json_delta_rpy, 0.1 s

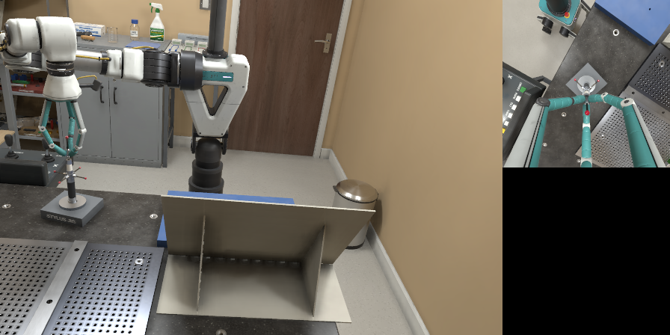R 438 -406 188, 0 0 -100, 100 -7 0, 7, tips 0 -9 199, 9 6 199, -8 5 199. Base. Camera 1461 -139 680, -87 19 -45, 15 98 11

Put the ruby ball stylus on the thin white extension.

{"arm": {"position": {"x": 0.1, "y": -0.8, "z": -2.0}, "grip": 0.00}}
